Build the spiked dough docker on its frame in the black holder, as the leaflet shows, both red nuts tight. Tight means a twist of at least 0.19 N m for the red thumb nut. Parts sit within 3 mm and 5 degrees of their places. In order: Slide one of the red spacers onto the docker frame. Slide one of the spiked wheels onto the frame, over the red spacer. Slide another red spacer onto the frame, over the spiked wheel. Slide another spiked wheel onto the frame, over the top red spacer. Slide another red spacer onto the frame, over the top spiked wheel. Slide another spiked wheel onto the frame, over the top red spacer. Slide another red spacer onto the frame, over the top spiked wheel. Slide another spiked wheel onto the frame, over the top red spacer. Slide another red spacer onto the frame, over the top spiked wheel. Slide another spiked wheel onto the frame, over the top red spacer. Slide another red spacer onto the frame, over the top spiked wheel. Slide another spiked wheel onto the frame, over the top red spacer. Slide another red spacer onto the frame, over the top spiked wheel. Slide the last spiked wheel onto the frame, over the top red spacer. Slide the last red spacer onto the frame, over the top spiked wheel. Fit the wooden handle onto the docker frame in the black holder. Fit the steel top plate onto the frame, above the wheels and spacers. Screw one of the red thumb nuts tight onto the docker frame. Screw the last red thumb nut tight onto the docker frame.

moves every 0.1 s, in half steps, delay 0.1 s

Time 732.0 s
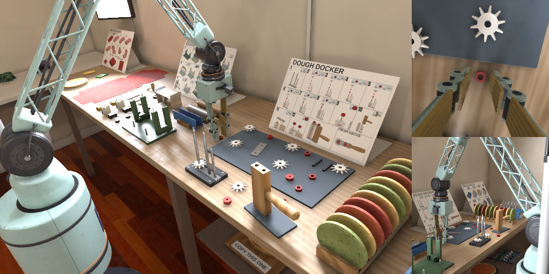C530 R494662534500600500423500436036e434481500

R500504500
hold
R500500500500500500476
R500502500
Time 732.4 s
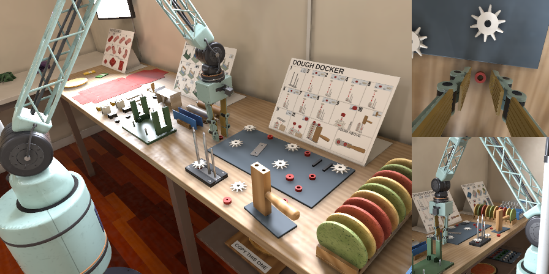C530 R494663534500600500423500436036e435482501

hold
hold
hold
hold
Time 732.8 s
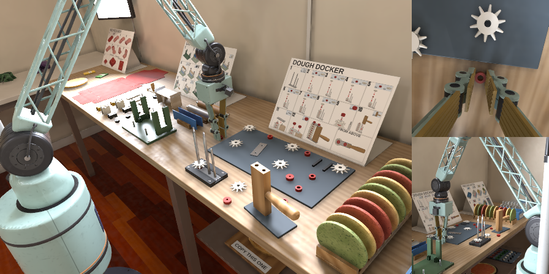C530 R494663534500600500423500436020e435482501

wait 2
R497482491500500500490
R492460480
R486434464
R482422452
